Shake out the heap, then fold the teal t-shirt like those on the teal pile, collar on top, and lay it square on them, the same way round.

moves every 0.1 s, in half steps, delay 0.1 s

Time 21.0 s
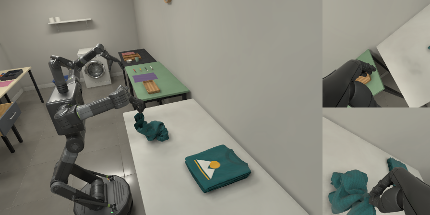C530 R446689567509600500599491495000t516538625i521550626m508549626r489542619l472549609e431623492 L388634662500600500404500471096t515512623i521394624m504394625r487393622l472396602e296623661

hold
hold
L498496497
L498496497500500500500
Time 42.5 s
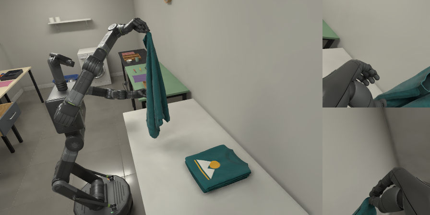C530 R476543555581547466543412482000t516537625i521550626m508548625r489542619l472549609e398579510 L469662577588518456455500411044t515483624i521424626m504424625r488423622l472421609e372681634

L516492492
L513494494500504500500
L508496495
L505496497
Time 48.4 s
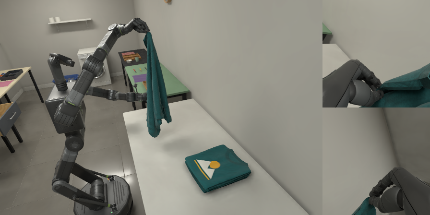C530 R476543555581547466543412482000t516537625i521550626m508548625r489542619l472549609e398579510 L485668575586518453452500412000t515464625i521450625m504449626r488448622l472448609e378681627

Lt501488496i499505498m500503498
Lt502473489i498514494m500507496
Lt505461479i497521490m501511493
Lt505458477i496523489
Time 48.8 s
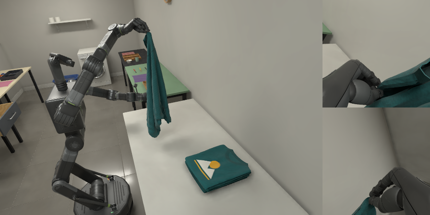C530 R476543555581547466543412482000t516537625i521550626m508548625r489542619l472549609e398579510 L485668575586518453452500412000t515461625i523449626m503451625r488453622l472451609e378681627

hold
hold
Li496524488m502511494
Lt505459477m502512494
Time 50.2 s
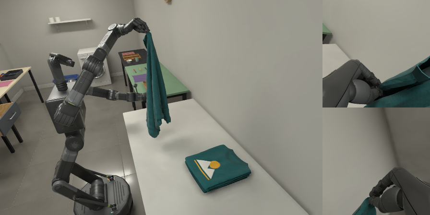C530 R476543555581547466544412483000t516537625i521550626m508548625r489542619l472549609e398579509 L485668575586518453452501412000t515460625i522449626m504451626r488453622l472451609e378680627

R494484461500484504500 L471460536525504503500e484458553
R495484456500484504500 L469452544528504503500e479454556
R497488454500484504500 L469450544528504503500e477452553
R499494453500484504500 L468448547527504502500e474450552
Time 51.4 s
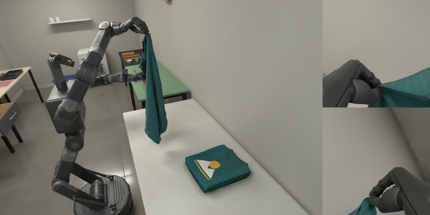C530 R476541532583555491555416497000t516537625i521550626m508548625r489542619l472549609e404576471 L468640602581544463445540427000t515460625i522449626m504451626r488453622l472451609e362653655

R502514458500488504500 L468438539523504502500
R501516461500488504500 L470438538523502502500
R501516464499486503500 L471434536523502502500
R502518466499488503500 L471434533523504502500
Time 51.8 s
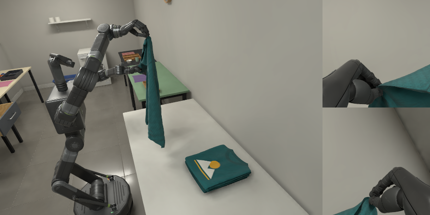C530 R477545524582557498557418502000t516537625i521550626m508548625r489542619l472549609e406580460 L462628611580551468442550436000t515460625i522449626m504451626r488453622l472451609e354644660

R503520467500488504500 L471432533520504501500
R502524470500488504500 L472430530520504501500e472456508
R500524471500488504500 L472428527520502501500
R500524474500488504500 L472428523523504502500
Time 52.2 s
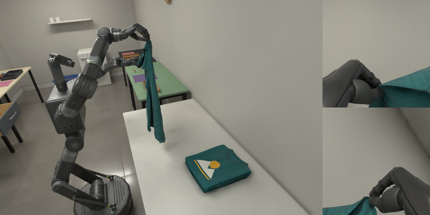C530 R478549518581559505559419507000t516537625i521550626m508548625r489542619l472549609e407585450 L456615618578556474440558445000t515460625i522449626m504451626r488453622l472451609e348636663

R500526474500488504500 L472428523523504502500
R499526479499486503500 L472424520523504502500
R498526482499486503500 L473424517523502502500
R496526486500486504500 L474424515523502502500
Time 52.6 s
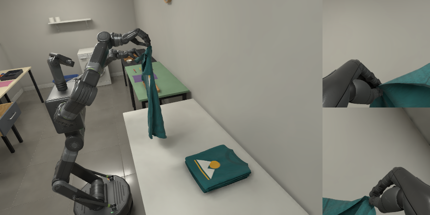C530 R479555514578561512560421512000t516537625i521550626m508549626r489542619l472549609e407590442 L451601623577561481438565456000t515460625i522449626m504451626r488453622l472451609e345629663

R496526486500486504500 L474424512523504502500
R494524487500486504500 L475424509524504501500e497460492
R494524490500486504500 L475422509524504501500e498456489
R491522494500486504500 L474422507525504503500
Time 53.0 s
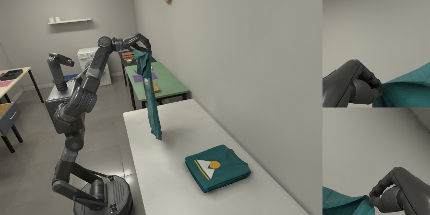C530 R478561512575563520561423518000t516537625i521550626m508549626r489542619l472549609e407595436 L447587626576564490436570469000t515460625i522449626m504451626r488453622l472451609e344622662

R491522497499486506500 L474420505527504502500
R490518499499484506500 L475420502527504502500
R490516499500484504500 L476424499527504502500
R491514501499486503500 L480438499523502502500
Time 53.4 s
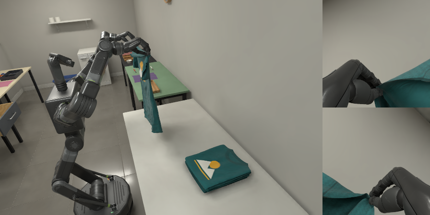C530 R477566512570566527561425525000t516537625i521550626m508549626r489542619l472549609e407599432 L442572628575567500434574484000t515460625i522449626m504451626r488453622l472451609e346613659

R491510501499490503500 L484456498517502501500
L490474499
hold
hold
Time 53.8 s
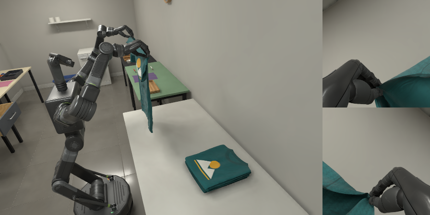C530 R476568512567567532561426529000t516537625i521550626m508549626r489542619l472549609e407602431 L439562628574567507433574494000t515460625i522449626m504451626r488453622l472451609e347607656

hold
hold
hold
hold
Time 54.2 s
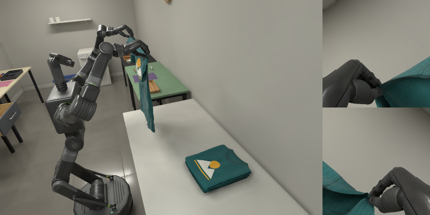C530 R476568513567567532561426529000t516537625i521550626m508549626r489542619l472549609e407602431 L439562628574567506433574494000t515460625i522449626m504451626r488453622l472451609e347607656

hold
hold
hold
hold
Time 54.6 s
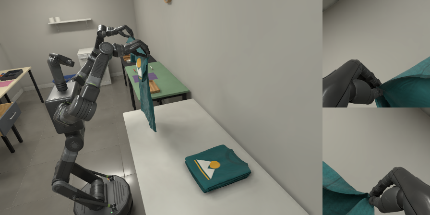C530 R476568512567567532561426529000t516537625i521550626m508549626r489542619l472549609e407602431 L439562628574567506433574494000t515460625i522449626m504451626r488453622l472451609e347607656

hold
hold
hold
hold
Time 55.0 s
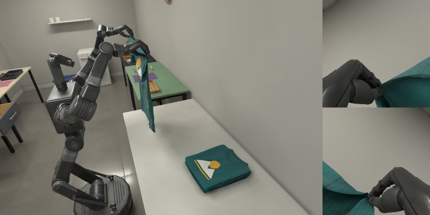C530 R476568512567567532561426529000t516537625i521550626m508549626r489542619l472549609e407602431 L439562628574567506433574494000t515460625i522449626m504451626r488453622l472451609e347608656

hold
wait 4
R523452506 L523450506
R549404514 L549402516e549432443
R558386520 L559386517
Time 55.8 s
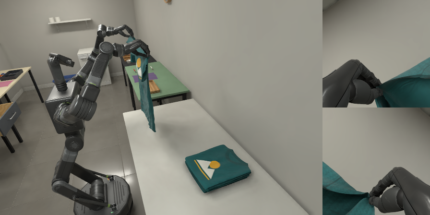C530 R477566513567567532561426529000t516537625i521550626m508549626r489542619l472549609e408600432 L440560629574567507433574493000t515460625i522449626m504451626r488453622l472451609e349606655

R538432511 L538430511
R508484502 L508484502
R472546490 L471546492
R446594482 L445592485
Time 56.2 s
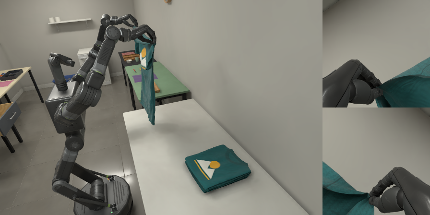C530 R486552516566568532561427530000t516537625i521550626m508549626r489542619l472549609e410592444 L449546631574568506433574494000t515460625i522449626m504451626r488453622l472451609e356595644

R435622480 L435622480
R438626481 L438626481e428576563
R448614481 L447614484
R469570489 L469568489
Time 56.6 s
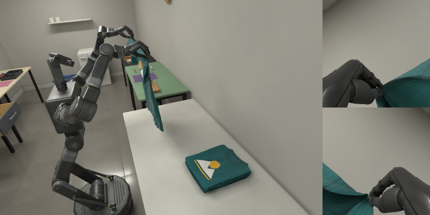C530 R475573512568567532560425529000t516537625i521550626m508549626r489542619l472549609e407605428 L438567628575566507434575494000t515460625i522449626m504451626r488453622l472451609e345610658

R494510499 L493510497
R527442509e509464530 L526442507
R549394516e516438559 L547396515
R559372517 L559372517
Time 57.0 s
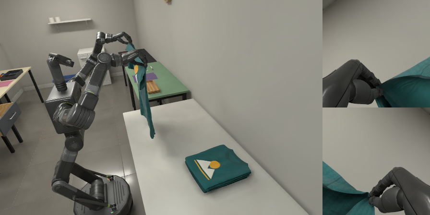C530 R473577511567567532560426529000t516537625i521550626m508549626r489542619l472549609e406607426 L436571627574567507434575493000t515460625i522449626m504451626r488453622l472451609e342613660

R559374517 L557372518
R547388515 L546388513
R524434508 L523434506
R495494496 L496494500
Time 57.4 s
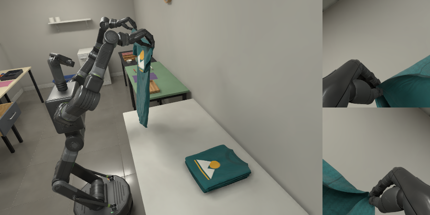C530 R484554515566568532561427530000t516537625i521550626m508549626r489542619l472549609e410593443 L448547631573568506433574494000t515460625i522449626m504451626r488453622l472451609e356597646

R465556487 L467558493e465544549
R448602481 L446602487e443572574
R439624480 L439624482e432582575
R438628481 L438626481
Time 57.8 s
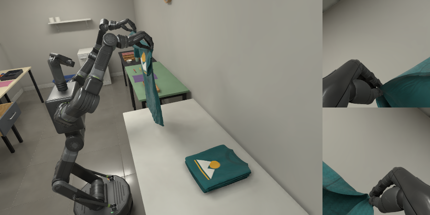C530 R480561514567567532560426529000t516537625i521550626m508549626r489542619l472549609e409598436 L444555630574567507433574494000t515460625i522449626m504451626r488453622l472451609e351603652

R450604485 L450606482
R473558491 L470558491
R502496499 L500496500
R531432508 L531432511
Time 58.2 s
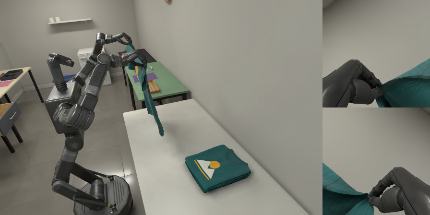C530 R471581511567567532560425529000t516537625i521550626m508549626r489542619l472549609e405609423 L434575627575566507434575494000t515460625i522449626m504451626r488453622l472451609e340615661

R551388517e519436564 L552388514
R560374519e518426579 L559372517
R559372517 L559370517
R541398512 L542400513
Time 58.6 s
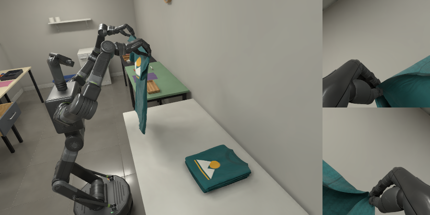C530 R479564514566568532561426529000t516537625i521550626m508549626r489542619l472549609e408599434 L443557629574567506433574494000t515460625i522449626m504451626r488453622l472451609e350604653

R519442507 L518442505
R490506495 L487506499e488506510
R461568487 L460568490e459550555
R445610481 L444612486e440578577
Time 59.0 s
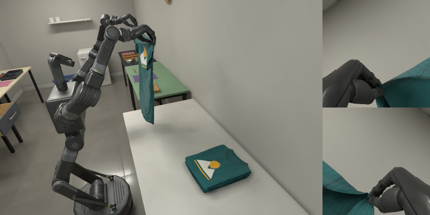C530 R485552515566568532561426529000t516537625i521550626m508549626r489542619l472549609e410592443 L448546631574567506433574494000t515460625i522449626m504451626r488453622l472451609e356596645

R438624481 L438626481e435584573
R438626481 L438626481e432580560
R453598485 L454598484e445558540
R476550492 L476548492
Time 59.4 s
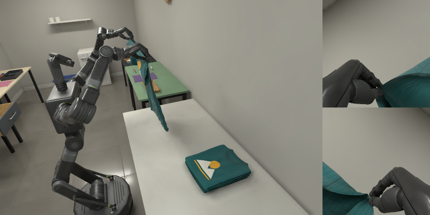C530 R474575512567567532560425529000t516537625i521550626m508549626r489542619l472549609e406606426 L437569628574566507434575494000t515460625i522449626m504451626r488453622l472451609e343612659

R506478501 L506478501
R531416508 L530414509
R534406512 L533406510
R518446505 L517448504
